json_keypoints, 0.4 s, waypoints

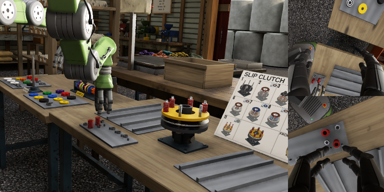R 515 20 896, 0 -1 -100, 62 78 -1, 34, tips 18 -25 147, 18 25 147, -18 25 147, -18 -25 146. L 645 349 1034, 0 0 -100, 100 -3 0, 126, tips 19 74 147, 18 -74 147, -18 -74 146, -18 74 147. Base. Camera -482 -799 1250, 83 52 -22, 54 -84 6
{"right": {"points": [515.6, 20.8, 1015.5, 498.4, -1.3, 895.8, 531.9, 40.9, 895.3], "thumb": [18.2, -24.9, 146.5], "index": [18.4, 25.0, 146.9], "middle": [-18.4, 25.0, 146.5], "ring": [-18.4, -24.9, 146.5]}, "left": {"points": [645.6, 349.7, 1154.2, 718.4, 347.3, 1034.1, 572.4, 351.5, 1034.4], "thumb": [18.5, 73.6, 146.8], "index": [18.4, -74.1, 146.8], "middle": [-18.4, -74.4, 146.4], "ring": [-18.4, 74.1, 146.7]}, "base": [0.0, 0.0, 0.000]}

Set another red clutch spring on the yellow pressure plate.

{"right": {"points": [514.4, 22.0, 977.0, 498.2, 0.2, 857.1, 531.6, 42.4, 856.9], "thumb": [18.2, -24.5, 146.5], "index": [18.4, 25.1, 146.9], "middle": [-18.4, 25.2, 146.5], "ring": [-18.4, -25.0, 146.4]}, "left": {"points": [645.5, 348.9, 1154.6, 718.3, 346.6, 1034.5, 572.2, 350.8, 1034.7], "thumb": [18.3, 72.8, 147.6], "index": [18.4, -73.4, 147.0], "middle": [-18.4, -74.5, 146.3], "ring": [-18.4, 74.6, 146.2]}, "base": [-0.2, -0.1, 0.000]}
